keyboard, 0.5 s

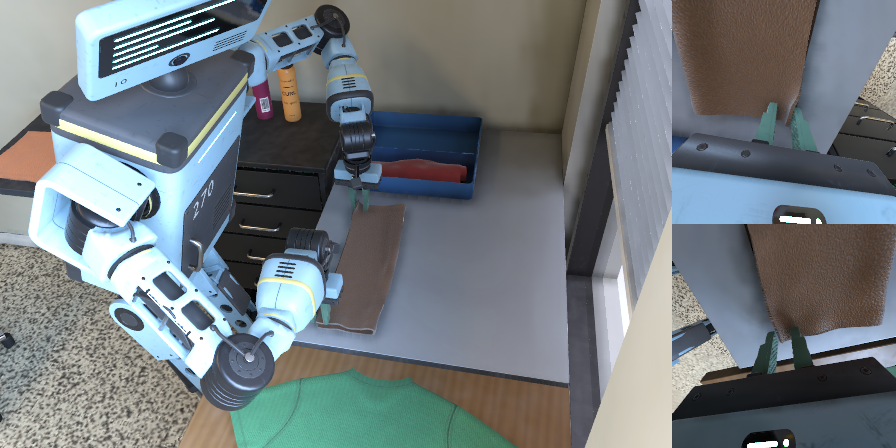R -120 1013 859, 1 100 0, 96 -1 -27, 20. L -22 1014 1230, -1 100 0, -96 -1 28, 21. Base. Camera 1038, -5 66 75, 100 8 0

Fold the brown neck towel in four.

R> a6 r63 s42 z45 L> a7 r49 s32 e15 z39
